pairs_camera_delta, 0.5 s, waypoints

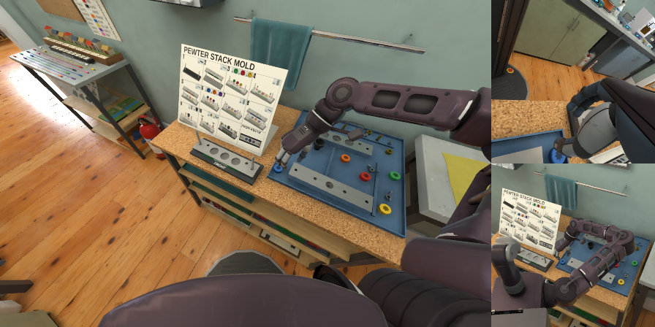R 133 -5 473, 3 59 81, -93 31 -19, 38, tips 13 14 104, 20 65 105, 5 65 105, -8 34 56, -18 33 50. Base. Camera 510, 0 -57 -82

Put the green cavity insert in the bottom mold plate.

position x=+94 y=+4 z=+10 rotation rx=+1.3 ry=+19.5 rz=+27.3 grip=+3 thumb thumb_x=+0 thumb_y=-1 thumb_z=+0 index index_x=+0 index_y=+1 index_z=+0 middle middle_x=+0 middle_y=+1 middle_z=+0 ring ring_x=+0 ring_y=+0 ring_z=+0 little little_x=+0 little_y=+0 little_z=+0 | base forward=+0 left=+0 turn_left=+0.0
